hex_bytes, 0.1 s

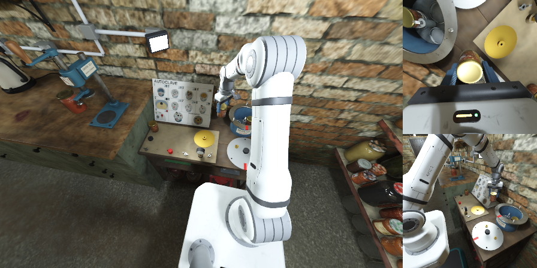R 127 580 604, -1 100 0, -77 -1 -64, 54. Camera 789, 0 82 58, 100 0 0

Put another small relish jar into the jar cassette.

89D6BE7D680B7F077C994
